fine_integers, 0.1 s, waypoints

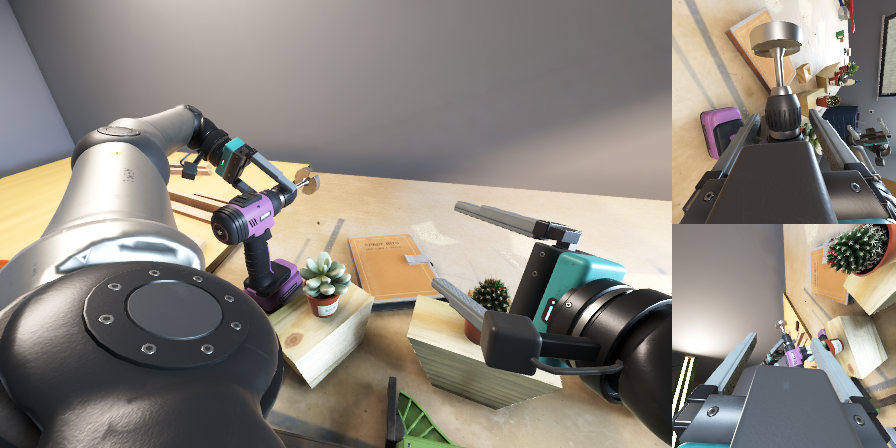R 306 233 286, 26 93 -25, -34 -15 -93, 80. L 238 590 215, 55 -59 -60, 29 -54 79, 72. Camera 57 77 478, 44 73 -52, 86 -52 0
30569,23337,28634,-17528,5050,80,7989,23785,59030,21460,21590,6590,5011,7240

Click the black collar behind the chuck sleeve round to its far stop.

30544,23371,28573,-17514,4961,38,7989,21784,57971,21528,21897,6374,4506,7240
